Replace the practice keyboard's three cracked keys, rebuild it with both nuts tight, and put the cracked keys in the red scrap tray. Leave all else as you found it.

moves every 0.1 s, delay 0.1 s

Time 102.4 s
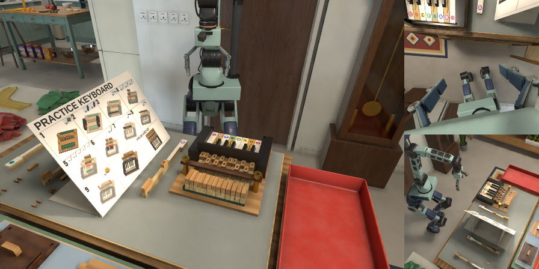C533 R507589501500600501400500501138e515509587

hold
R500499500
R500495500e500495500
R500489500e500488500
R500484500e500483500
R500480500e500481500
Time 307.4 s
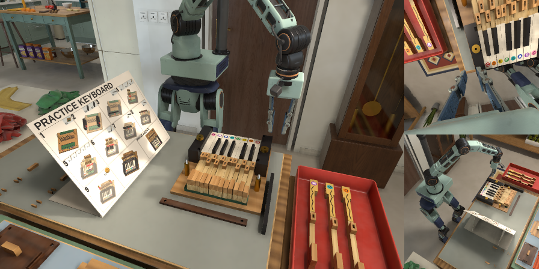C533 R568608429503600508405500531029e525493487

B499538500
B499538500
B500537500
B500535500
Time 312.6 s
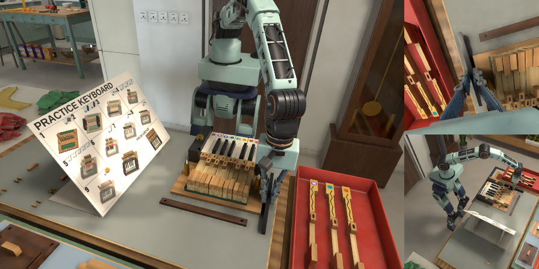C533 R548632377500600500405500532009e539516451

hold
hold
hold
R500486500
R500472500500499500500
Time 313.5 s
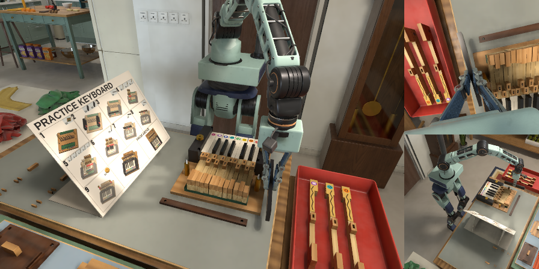C533 R547615378500600499402500520009e536503457

R482489527500470501500
R483496527501469500500
R483499526501470500500
R482500526500470501500
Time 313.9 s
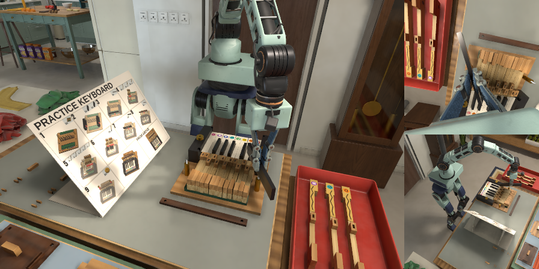C533 R539611390500600499403500475009e528492464

R483500527500470501500
R483500526501470500500
R483499526501471500500
R482499527500470500500
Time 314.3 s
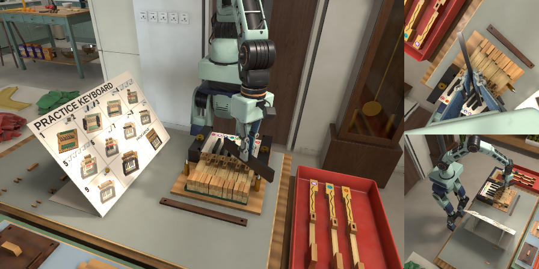C533 R532611401500600499424500435009e520485470

R481500530500470500500
R480502530501472501500
R485509523501478501500
R490516516500484500500
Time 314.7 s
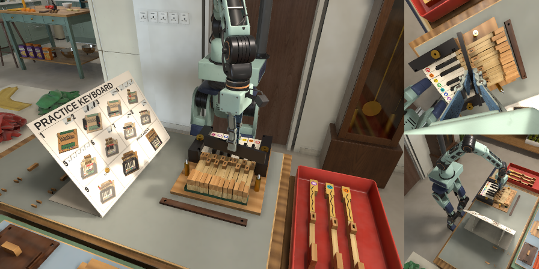C533 R523612414500600499458499409009e512481476

R495512508500492500500
hold
hold
hold
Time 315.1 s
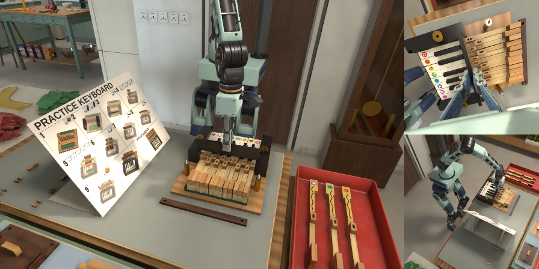C533 R522616417500600499468499405009e511481476

R501501501
R501502503501499500500
hold
hold
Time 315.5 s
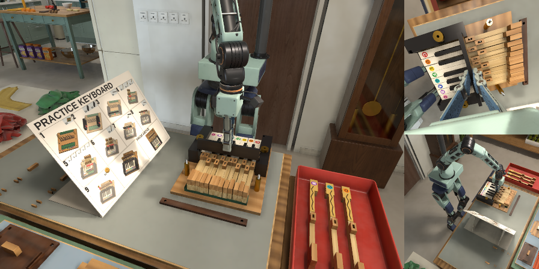C533 R522616418500600500469500405009e511481476

hold
hold
R500502501
R500504501
R501504501
